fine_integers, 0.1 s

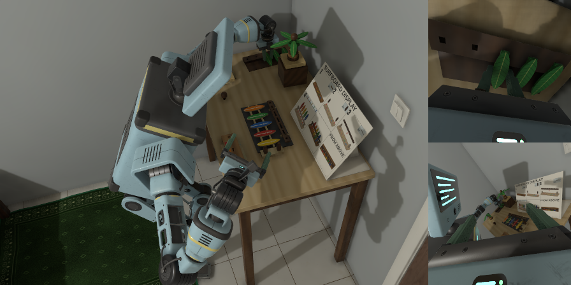R 361 -278 436, 33 94 -7, 86 -33 -39, 110. L 465 724 22, 1 -1 -100, 95 31 1, 29. Base. Camera 373 -1097 1379, -10 66 -74, 99 4 -10
36092,-27783,43629,-16161,-7180,-11259,11000,46543,72419,2230,18434,25285,7,2898,0,0,0

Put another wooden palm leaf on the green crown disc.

36091,-27790,43632,-16174,-7169,-11235,11000,46346,72401,3963,18872,24957,6,5,-10,-28,1
